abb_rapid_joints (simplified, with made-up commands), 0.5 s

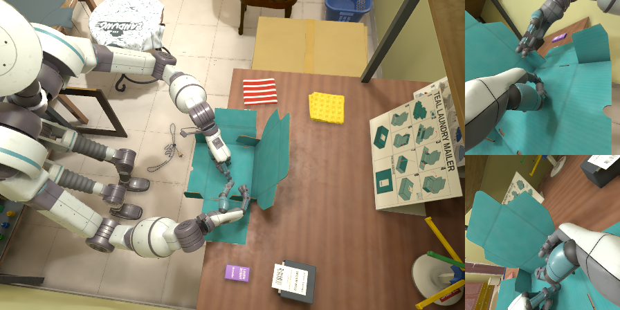R joints 52 15 1 104 62 -69 63, 792 -124 882, 9 98 -17, 91 -15 -38, 26, tips 21 34 153, 30 82 155, 6 78 154. L joints 71 35 -48 112 46 -65 11, 708 10 763, 8 -10 -99, -70 70 -13, 0, tips 44 -96 117, 40 -136 150, 8 -50 80. Torso joints 352. Base. Camera 849 -447 1881, -8 41 -91, 99 12 -3
T_ROB_R: MoveAbsJ [51.9,15.4,1.0,104.2,61.7,-69.5,63.2], v10, fine, tool0;
T_ROB_R: g_MoveTo 25.9;
T_ROB_R: Set_thumb [21.2,33.7,153.3];
T_ROB_R: Set_index [29.6,82.0,155.0];
T_ROB_R: Set_middle [6.0,78.0,153.7];
T_ROB_L: MoveAbsJ [71.1,34.5,-48.0,111.5,46.1,-64.8,11.0], v10, fine, tool0;
T_ROB_L: g_MoveTo 0.0;
T_ROB_L: Set_thumb [44.0,-95.9,117.0];
T_ROB_L: Set_index [39.8,-136.2,149.7];
T_ROB_L: Set_middle [7.8,-50.3,80.5];
Set_torso [351.6];
Set_base [0.0,0.0,0.0];

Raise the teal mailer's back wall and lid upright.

T_ROB_R: MoveAbsJ [46.0,15.0,2.1,106.9,63.4,-66.4,59.0], v100, fine, tool0;
T_ROB_R: g_MoveTo 27.3;
T_ROB_R: Set_thumb [21.1,33.8,153.3];
T_ROB_R: Set_index [29.6,81.9,155.0];
T_ROB_R: Set_middle [4.4,81.6,154.1];
T_ROB_L: MoveAbsJ [72.3,33.6,-49.4,109.8,46.2,-67.4,10.7], v20, fine, tool0;
T_ROB_L: Set_thumb [43.9,-95.9,116.9];
T_ROB_L: Set_index [39.5,-130.0,151.8];
T_ROB_L: Set_middle [7.7,-50.4,80.4];
Set_base [0.1,0.0,0.0];
